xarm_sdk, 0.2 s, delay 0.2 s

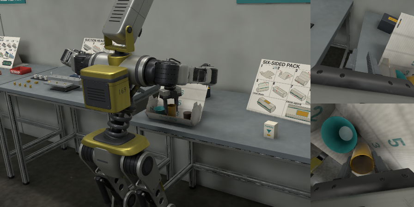R 435 10 862, 0 0 -100, 87 -49 0, 50. L 462 231 935, 86 1 -50, 1 -100 0, 26. Base. Camera -1103 -960 1545, 77 54 -33, 55 -83 -6
right.set_servo_cartesian([435.5, 9.7, 862.2, 179.9, 0.2, 60.3])
right.set_gripper_position(389)
left.set_servo_cartesian([461.8, 230.7, 934.7, 179.9, -59.8, 0.5])
left.set_gripper_position(202)
base.move(0.0, 0.0, 0.0)

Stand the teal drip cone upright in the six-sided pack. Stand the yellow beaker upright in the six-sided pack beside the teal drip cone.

right.set_servo_cartesian([435.3, 9.0, 863.0, 180.0, 0.1, 60.4])
right.set_gripper_position(466)
left.set_servo_cartesian([461.8, 230.5, 934.5, 179.9, -59.7, 0.5])
